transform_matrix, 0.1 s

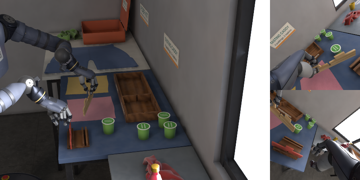R 478 -190 160, 6 2 -100, 98 21 6, 22, tips 15 28 124, 24 65 125, 6 65 125, -10 40 66, -21 39 60. L 526 111 163, 10 1 -100, -99 -13 -10, 1, tips 15 -38 125, 25 -53 126, 7 -55 125, -10 -42 56, -22 -42 51. Base. Camera 990 -1451 960, -13 89 -44, 99 15 -1
right matrix: -0.207 0.977 0.055 0.478 0.978 0.207 0.018 -0.190 0.007 0.058 -0.998 0.160; gripper: 0.022; thumb: 0.015 0.028 0.124; index: 0.024 0.065 0.125; middle: 0.006 0.065 0.125; ring: -0.010 0.040 0.066; little: -0.021 0.039 0.060
left matrix: 0.128 -0.987 0.098 0.526 -0.992 -0.128 0.009 0.111 0.004 -0.099 -0.995 0.163; gripper: 0.001; thumb: 0.015 -0.038 0.125; index: 0.025 -0.053 0.126; middle: 0.007 -0.055 0.125; ring: -0.010 -0.042 0.056; little: -0.022 -0.042 0.051
base: 0.000 0.000 0.000

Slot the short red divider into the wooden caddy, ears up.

right matrix: -0.250 0.965 0.073 0.478 0.968 0.249 0.018 -0.145 -0.001 0.076 -0.997 0.140
left matrix: 0.058 -0.993 0.099 0.527 -0.998 -0.058 0.002 0.159 0.004 -0.099 -0.995 0.168; gripper: 0.000; thumb: 0.018 -0.059 0.117; index: 0.021 -0.042 0.122; middle: 0.006 -0.047 0.121; ring: -0.010 -0.042 0.057; little: -0.021 -0.041 0.052
